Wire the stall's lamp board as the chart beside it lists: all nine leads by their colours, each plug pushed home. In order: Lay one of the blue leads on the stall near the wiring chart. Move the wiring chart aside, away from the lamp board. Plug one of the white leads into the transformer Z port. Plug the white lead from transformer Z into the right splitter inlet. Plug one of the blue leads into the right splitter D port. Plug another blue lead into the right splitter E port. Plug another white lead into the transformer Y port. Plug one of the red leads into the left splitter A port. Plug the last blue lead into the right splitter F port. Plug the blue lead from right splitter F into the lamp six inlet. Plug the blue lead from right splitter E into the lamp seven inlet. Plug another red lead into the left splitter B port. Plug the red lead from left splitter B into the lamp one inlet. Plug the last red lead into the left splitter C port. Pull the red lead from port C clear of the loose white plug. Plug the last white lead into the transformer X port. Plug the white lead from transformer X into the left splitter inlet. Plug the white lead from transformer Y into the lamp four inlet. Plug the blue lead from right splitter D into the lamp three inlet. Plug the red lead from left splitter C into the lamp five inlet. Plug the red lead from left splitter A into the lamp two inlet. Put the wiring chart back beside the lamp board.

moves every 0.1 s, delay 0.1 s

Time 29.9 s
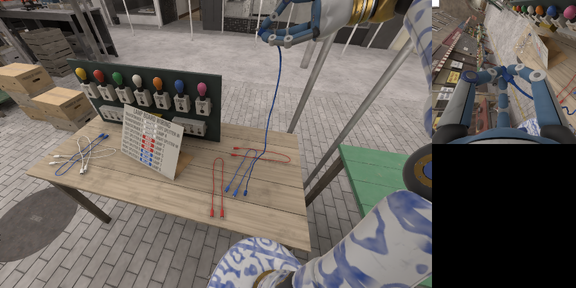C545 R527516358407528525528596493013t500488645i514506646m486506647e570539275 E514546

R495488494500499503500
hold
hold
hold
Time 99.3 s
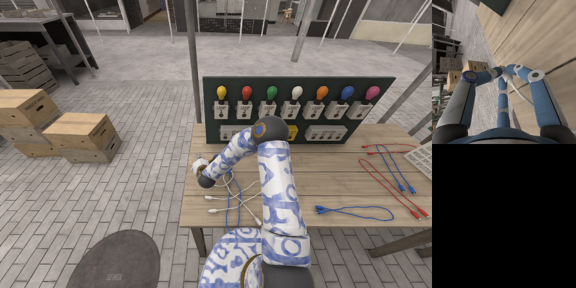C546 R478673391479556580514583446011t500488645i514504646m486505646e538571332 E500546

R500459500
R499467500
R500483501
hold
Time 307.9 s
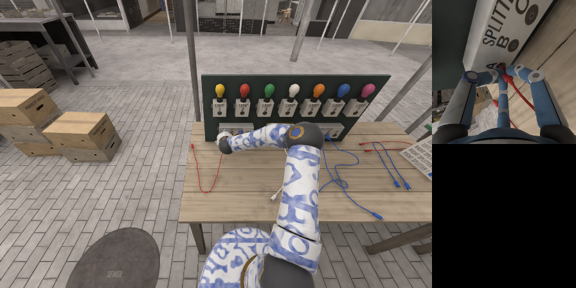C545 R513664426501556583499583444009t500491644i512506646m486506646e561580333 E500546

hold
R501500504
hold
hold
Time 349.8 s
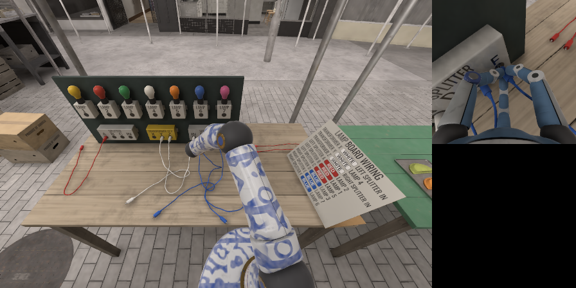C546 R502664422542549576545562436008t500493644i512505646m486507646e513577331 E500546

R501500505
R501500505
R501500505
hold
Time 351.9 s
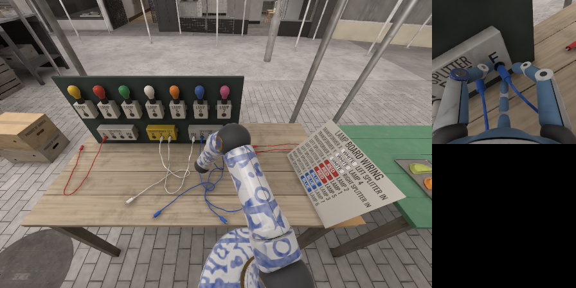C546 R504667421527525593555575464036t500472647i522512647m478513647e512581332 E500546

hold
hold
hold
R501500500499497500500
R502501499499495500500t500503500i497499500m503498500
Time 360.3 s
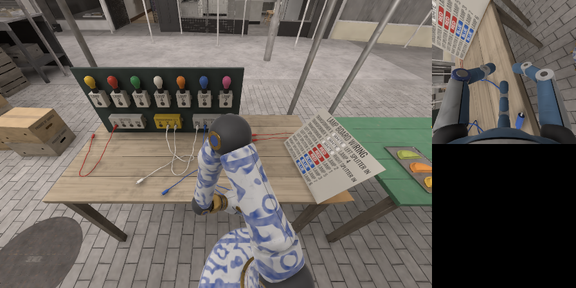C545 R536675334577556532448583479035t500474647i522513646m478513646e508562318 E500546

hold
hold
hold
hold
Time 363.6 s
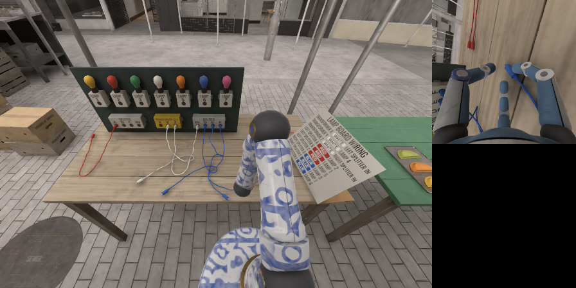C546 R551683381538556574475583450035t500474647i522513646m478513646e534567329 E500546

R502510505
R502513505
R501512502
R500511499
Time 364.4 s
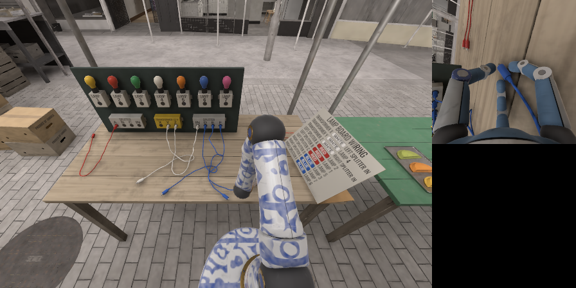C545 R552689382538556574475583450026t500478647i520504645m480504645e534574334 E500546

Rt500506500i494505501m506505501
R501505501t500505500i494505501m506505501
Rt500505500i494504501m506505501
Rt500506500i494504501m506505501
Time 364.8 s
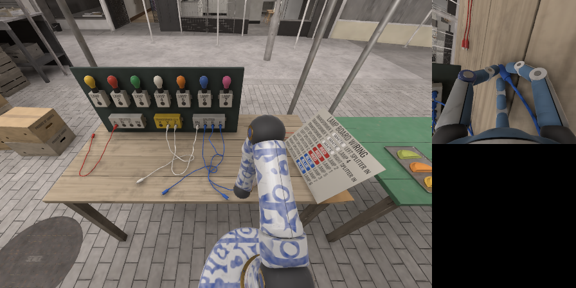C545 R552689382538556574475583450017t500484647i516502646m483502645e534574334 E500546

Rt500501499i494504501m506504501
Rt500500499i498506501m506504501
Rt500504498i496505499m503505500
Rt500508497i492503497m506503498
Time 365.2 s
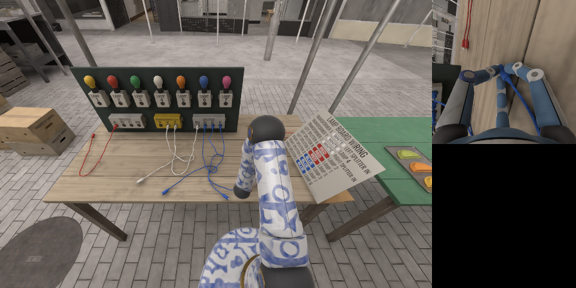C545 R552689382538556574475583450014t500484647i515501646m486501646e534574334 E500546

Ri492503498
R501502501t500506498
R501496501
R501487501i493502498
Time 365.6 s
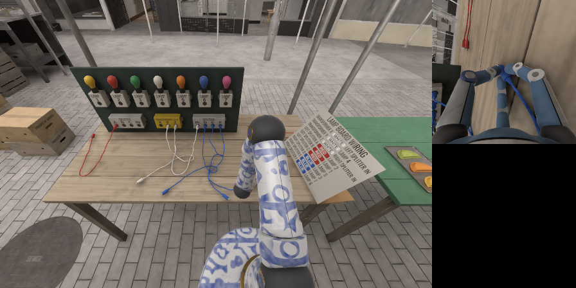C546 R552689382538556574475583450012t500487646i514503646m486504646e534573333 E500546

R500473500i493500498m506500498
R500463500i493498497
R500459500
R500459500m507498497
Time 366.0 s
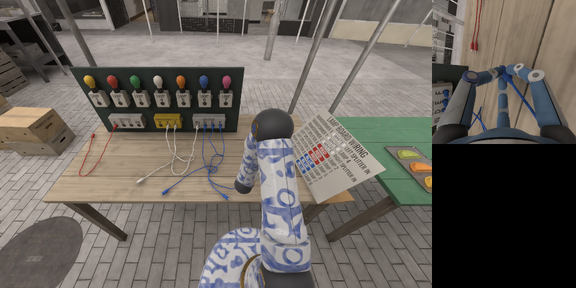C546 R552673382538556574475583450011t500489645i514505646m486505646e534561324 E500546

R500459500t500501500
R500462500
R500476501
R500491501
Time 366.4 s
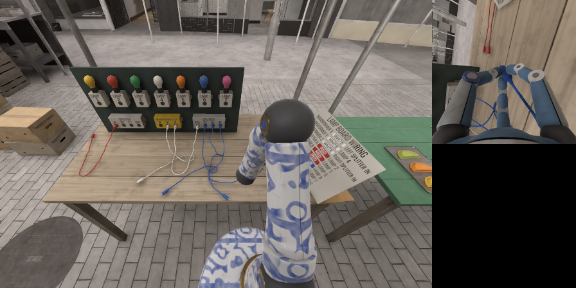C545 R552661382538556574475583450011t500489646i514505646m486505646e535549312 E500546

hold
hold
hold
Rm508498496
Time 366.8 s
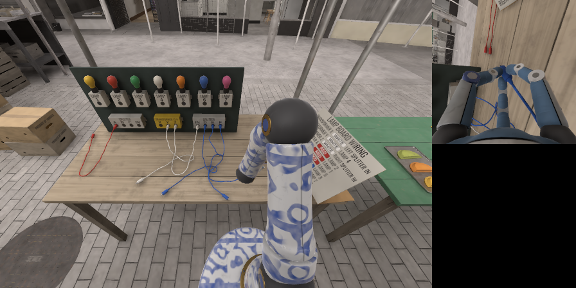C546 R552661382538556574475583450011t500489646i514505646m486505646e535549312 E500546

R499500501
R494498509500499500500i493497497m507498497
R485495523500497500500e502503503
R474491538501494500500e503505506
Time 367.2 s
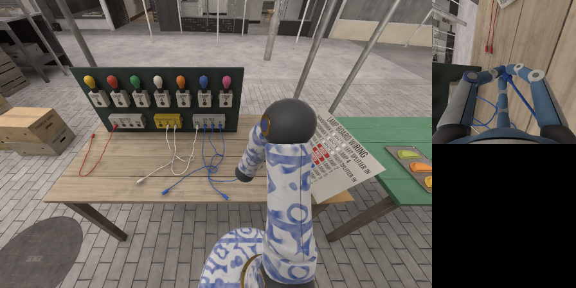C546 R549660387537556574476583450011t500489646i514504646m486505646e535549312 E500546

R462486550501492500500e502507508
R448481558501490500500m507498497e499509511
R436475563501488500500e496512513
R428468563501485500500e494513514
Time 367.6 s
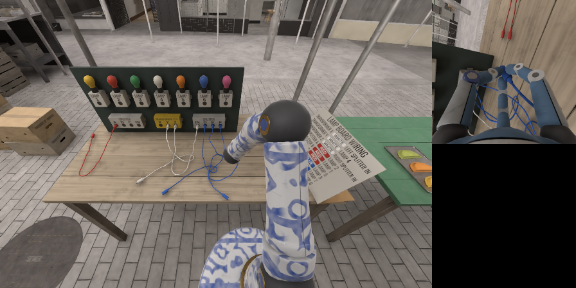C546 R529652410527555579483583448011t500489646i514504646m486505646e534553317 E500546

R424462558501484501500i492498496e492513513
R425458551501484501500e491513512
R432458542502485501500e491512511
R444460532502487501500e493510509
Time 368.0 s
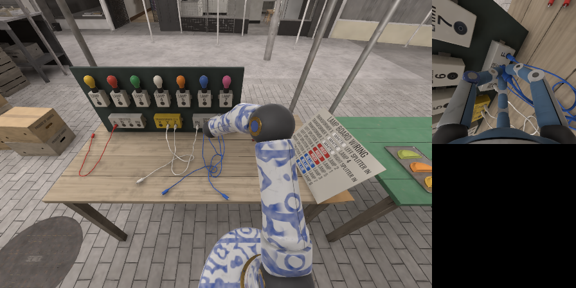C546 R498636431510555583494584446011t500489646i514504646m486505646e530559322 E500546

R459466523502489501500e495508506
R472474516501492500500e497506504
R483484509501495500500
R492493504
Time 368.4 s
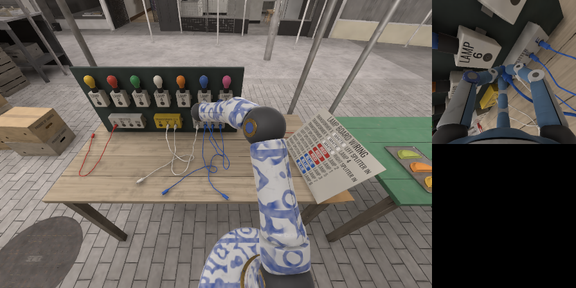C546 R485626439501554584500584446011t500489646i514504646m486505646e528562324 E500546

hold
hold
R501499500501499500500
hold
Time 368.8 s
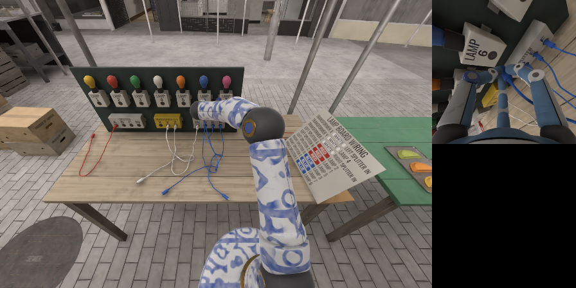C546 R485625439500553585501585447011t500489646i514504646m486505646e528562324 E500546

hold
R500500500
Ri492499497
hold
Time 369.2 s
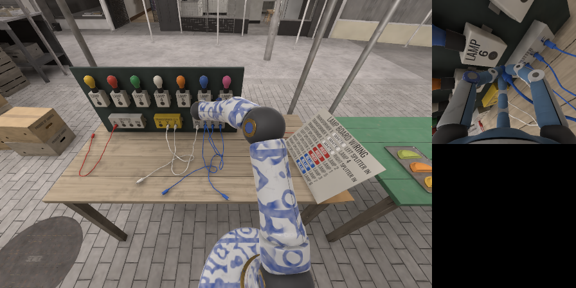C546 R485625439499553585501585447011t500489646i514504646m486505646e528562324 E500546

hold
hold
hold
hold
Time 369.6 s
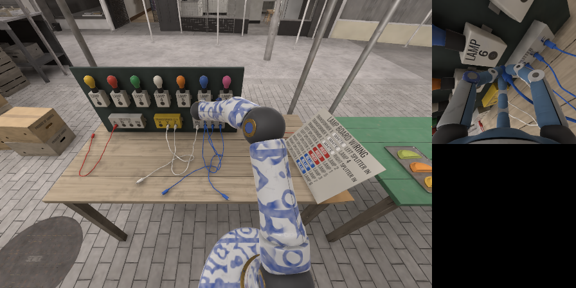C546 R485625439499553585501585447011t500489646i514504646m486505646e528562324 E500546

hold
hold
hold
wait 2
R500500506501500500500
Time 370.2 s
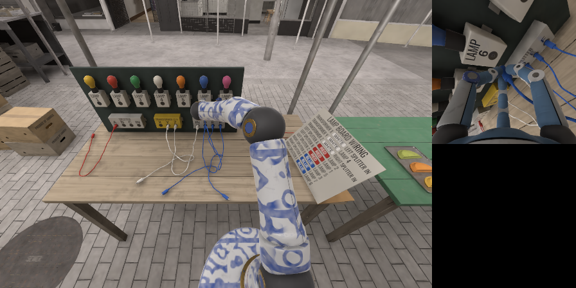C546 R485625439499553585501585447011t500489646i514504646m486505646e528562324 E500546

R499500513503500500500t500503498i488496494m510495494
R499500516504500500500i488495494m511495494
R500500515504500500500
R500499509t500503499m512496494
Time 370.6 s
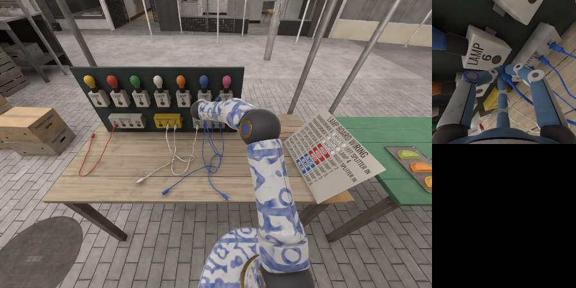C546 R484625445500549587501587451010t500489645i513503646m486504645e526566327 E500546

Ri488496494
R500499500
hold
hold
hold
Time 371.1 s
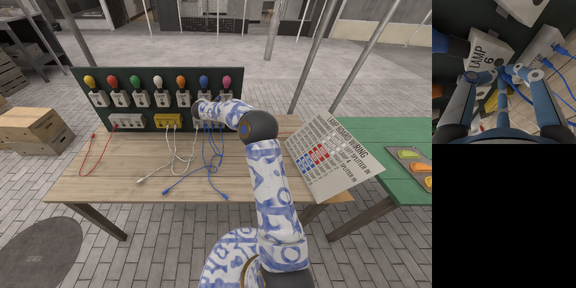C546 R484625446499548588501588452010t500489646i513503646m487504645e526566327 E500546

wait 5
R501499500
hold
hold
R500500502502501500500i487496493
R500500505503502500500
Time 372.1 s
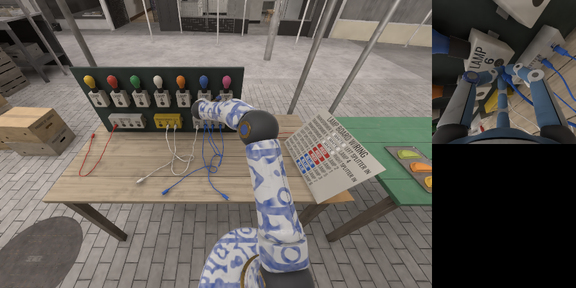C546 R484625446499548588501588452010t500489646i513503646m487504645e526566327 E500546

R500500506m512495494
R500500505501501500500i488496494
R501500504
R500500503m512496494
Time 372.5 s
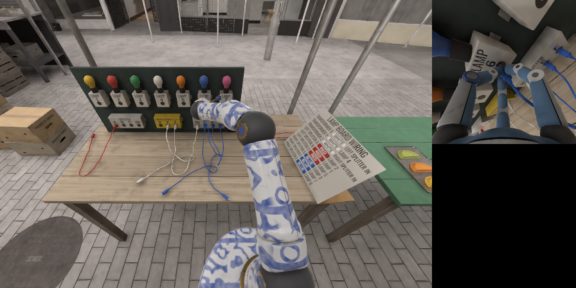C546 R484625448501546589500589454009t500489646i513503646m487503645e525568328 E500546

R500499503
hold
Rm511496494
hold
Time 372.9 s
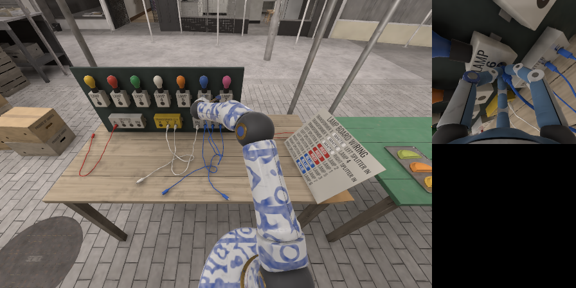C546 R484625449501546589500589454009t500489646i513503645m487503645e525569329 E500546

hold
R501500502500499500500t500503499i486495493m514495493
Rt500504498i485495491m515494492
R501499503500499500500
R501499504i485495492
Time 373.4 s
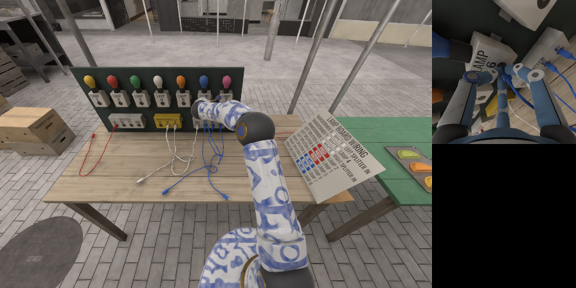C546 R484625449500546589500589454009t500490645i513503645m487503645e525568329 E500546

R501500505m514495493
R501501505t500503499
hold
hold
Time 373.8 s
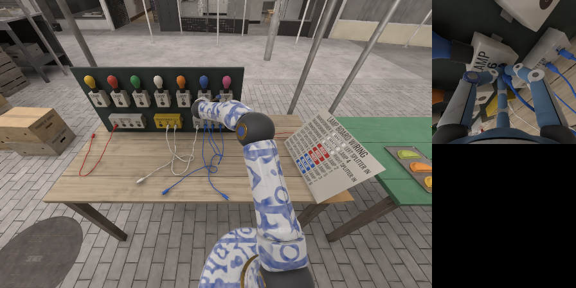C545 R485624449500546589501589454008t500490645i513503645m487503645e525569329 E500546

R500500502t500502499i489496495m511496495
R500500500t500501499i496499498m504499498
Rt500499500i501500500m499500500
Rt500499500i501501500m499501500
Rt500498500i501501500m499501500
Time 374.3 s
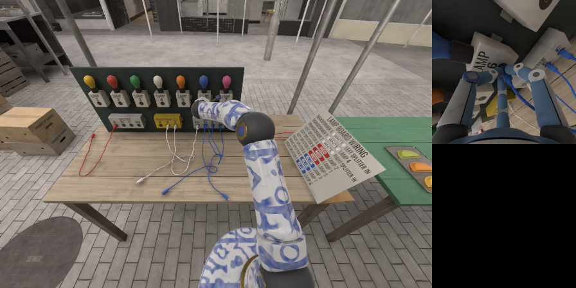C546 R485624449500546589500589454011t500489645i515503645m485504645e525569329 E500546

R501501500502500500500t500497500i501501500m498501500
R501506498508500500500t500492500i504504500m495503500
R500510495513500500500t500488501i507507501m493506501
R499507496510499501500m495506501
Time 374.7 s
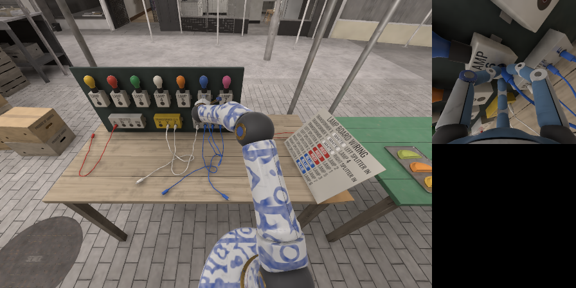C546 R485627448500537593501593463023t500482646i518507645m481507645e524568329 E500546

R499502498t500494501i504505501m497505501
hold
Rt500499500
Rt500499500m500501500
R501501500501499500500
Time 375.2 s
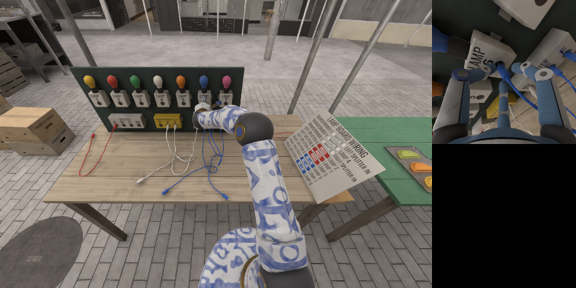C546 R485627448499534594500594466033t500475646i522512646m478512646e524569329 E500546

R501502500502497500500t500502500i498499500m502499500
R501502500t500505500i496498500m504498500
R501500500501499500500i496498500
Rt500505500i496498500m504498500
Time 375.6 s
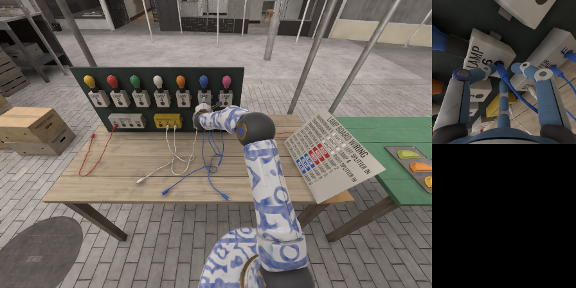C546 R485628448497532595501595468028t500478646i520511646m481511646e525569329 E500546

R500500500t500505500i496498500m504498500
Rt500505500i496498500m504498500
Rt500500501i496498500m504498500
Rt500499500i496498500m504498500
